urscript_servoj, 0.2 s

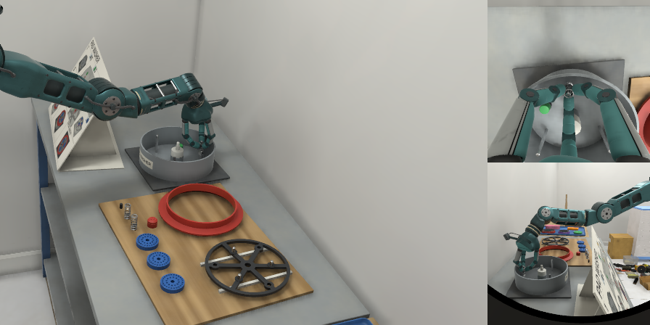R joints -17 57 38 30 -56 125, 707 230 70, 21 2 -98, -48 -87 -12, 11, tips 0 -15 152, 13 8 152, -10 6 152. Torso joints 642. Base. Camera 75 -1301 945, 40 78 -49, 91 -39 13
servoj([-0.2944, 0.9894, 0.6713, 0.5161, -0.9844, 2.1737])
rq_move(236)
set_thumb([0.000, -0.015, 0.152])
set_index([0.013, 0.008, 0.152])
set_middle([-0.010, 0.006, 0.152])
set_torso([0.642])
set_base([0.000, 0.000, 0.0000])

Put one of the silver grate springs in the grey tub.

servoj([-0.2932, 0.9869, 0.6378, 0.5345, -0.9442, 2.1422])
rq_move(255)
set_thumb([0.000, -0.007, 0.148])
set_index([0.005, 0.001, 0.147])
set_middle([-0.003, 0.001, 0.148])
set_base([0.000, 0.000, -0.0001])
